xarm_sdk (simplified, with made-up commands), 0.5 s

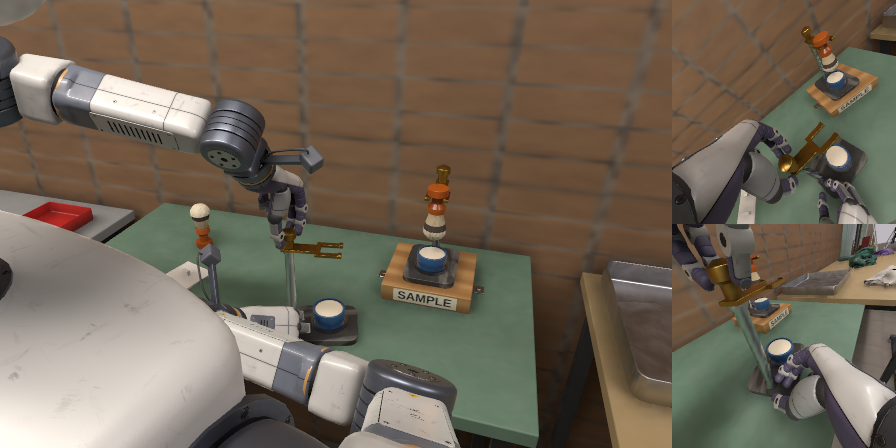R 525 159 31, 65 32 -69, 46 -89 1, 14, tips 15 32 125, 24 61 125, 6 62 126, -10 40 66, -21 39 59. L 557 162 195, 0 0 -100, -99 -16 0, 33, tips 14 -23 124, 24 -70 126, 6 -70 125, -10 -41 65, -22 -39 59. Base. Camera -16 -255 584, 77 44 -47, 49 -87 -1
right.set_servo_cartesian([525.2, 159.4, 30.9, 178.9, -46.3, 28.0])
right.set_gripper_position(127)
right.move_thumb(15.2, 32.0, 124.6)
right.move_index(23.5, 61.0, 125.0)
right.move_middle(6.2, 61.7, 125.5)
right.move_ring(-9.7, 39.7, 66.1)
right.move_little(-21.5, 39.3, 59.2)
left.set_servo_cartesian([556.6, 161.7, 194.5, -179.9, 0.0, -81.0])
left.set_gripper_position(288)
left.move_thumb(14.4, -22.8, 124.2)
left.move_index(23.6, -70.3, 125.7)
left.move_middle(6.5, -70.4, 125.2)
left.move_ring(-9.8, -40.5, 65.3)
left.move_little(-21.7, -39.4, 59.2)
base.move(0.0, 0.0, 0.0)

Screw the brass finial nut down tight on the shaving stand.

right.set_servo_cartesian([527.2, 158.4, 14.2, 180.2, -45.0, 27.0])
right.set_gripper_position(165)
right.move_thumb(15.2, 32.5, 124.0)
right.move_index(23.5, 61.4, 124.8)
right.move_middle(4.3, 71.2, 130.3)
right.move_ring(-9.8, 39.8, 66.0)
right.move_little(-21.0, 39.3, 59.9)
left.set_servo_cartesian([559.9, 162.1, 192.6, -179.7, 0.1, -21.2])
left.set_gripper_position(292)
left.move_thumb(14.5, -22.9, 124.3)
left.move_index(24.1, -70.8, 125.7)
left.move_middle(6.5, -70.9, 125.2)
left.move_ring(-9.8, -40.2, 65.2)
left.move_little(-21.4, -39.4, 58.6)
base.move(0.0, 0.1, 0.0)
